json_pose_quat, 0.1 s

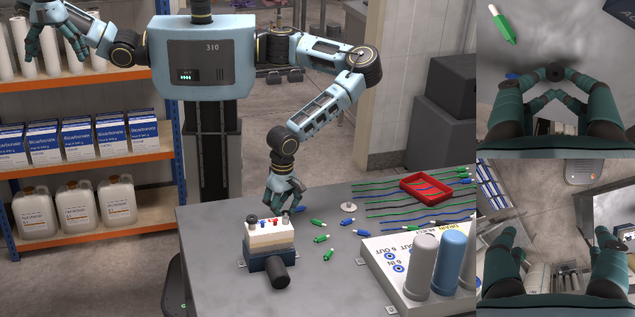R 363 -330 490, 0 0 -100, 0 100 0, 112, tips 19 -66 131, 19 66 131, -19 66 131, -19 -66 131. L 394 233 41, -1 1 -100, 60 -80 -1, 20, tips 19 17 131, 19 -19 131, -19 -6 127, -19 6 127. Base. Camera 1599 171 908, -86 -4 -50, -3 100 -2
{"right": {"position": [0.363, -0.330, 0.490], "rotation": [0.001, 0.000, -1.000, 0.000], "gripper": 0.112, "thumb": [0.019, -0.066, 0.131], "index": [0.019, 0.066, 0.131], "middle": [-0.019, 0.066, 0.131], "ring": [-0.019, -0.066, 0.131]}, "left": {"position": [0.394, 0.233, 0.041], "rotation": [0.004, -0.949, -0.316, 0.004], "gripper": 0.020, "thumb": [0.019, 0.017, 0.131], "index": [0.019, -0.019, 0.131], "middle": [-0.019, -0.006, 0.127], "ring": [-0.019, 0.006, 0.127]}, "base": [0.000, 0.000, 0.000]}

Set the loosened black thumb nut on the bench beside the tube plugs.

{"right": {"rotation": [0.000, 0.000, -1.000, 0.000]}, "left": {"position": [0.394, 0.233, 0.019], "rotation": [0.003, -0.948, -0.318, 0.002], "gripper": 0.005, "thumb": [0.019, 0.003, 0.126], "index": [0.019, 0.002, 0.122], "middle": [-0.019, 0.004, 0.122], "ring": [-0.019, -0.004, 0.122]}}
